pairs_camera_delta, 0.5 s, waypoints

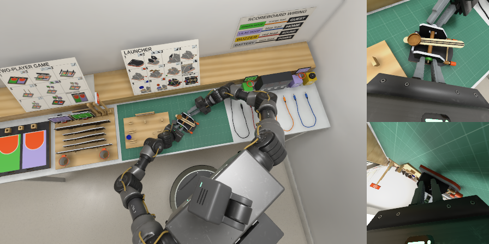R 45 -56 1414, -79 48 38, 61 60 52, 17. L -21 35 1386, 38 -31 87, 82 55 -16, 17. Base. Camera 1385, 0 -28 -96

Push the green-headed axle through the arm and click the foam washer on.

R: position x=-6 y=+9 z=-3 rotation rx=+0.7 ry=-0.1 rz=-0.2 grip=-5 | L: position x=+0 y=+0 z=+0 rotation rx=+0.0 ry=+0.3 rz=-0.7 grip=-17 | base forward=+0 left=+0 turn_left=+0.0
